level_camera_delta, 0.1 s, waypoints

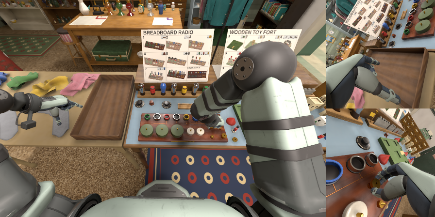R 257 584 313, 0 100 0, 95 0 32, 16, tips 11 25 104, 20 55 105, 5 53 104, -8 36 47. L -380 423 283, 0 100 0, -52 0 -86, 61, tips 12 11 103, 13 -89 104, 5 -36 62, -9 -34 55. Base. Camera 1398, 0 80 59, 100 0 0

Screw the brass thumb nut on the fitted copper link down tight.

R500500502500578500486t506517495i498490497m500495498r500501499 L501500500500501499501t500500500i500499500m500500500r500500500 B500500500
